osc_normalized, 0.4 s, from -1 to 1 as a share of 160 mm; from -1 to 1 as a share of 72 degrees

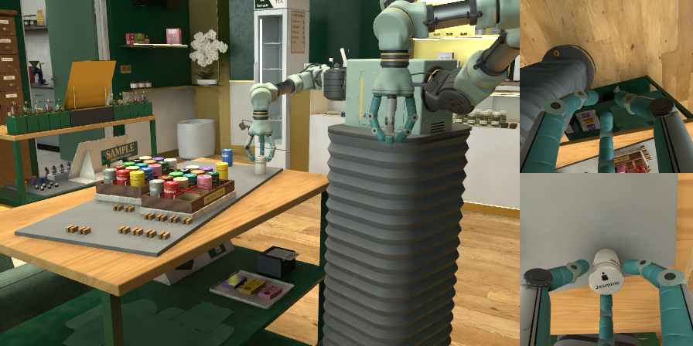R 97 -556 77, 0 0 -100, -97 26 0, 51, tips 0 -34 146, 29 17 146, -29 17 146. L 398 254 291, 0 0 -100, 85 53 0, 26, tips 0 21 147, 18 -10 147, -18 -11 147. Base. Camera 1311 911 470, -62 -75 -23, -77 64 0

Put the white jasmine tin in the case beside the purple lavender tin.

[0.003, 0.004, -0.003, 0.000, 0.000, 0.000, 0.35, 0.000, 0.022, -0.001, -0.016, -0.011, 0.000, 0.016, -0.005, -0.003, 0.000, 0.000, 0.000, 0.000, 0.000, 0.000, 0.64, 0.000, 0.000, 0.000, 0.000, 0.000, 0.000, 0.000, 0.000, 0.000, 0.000, 0.000, 0.000]
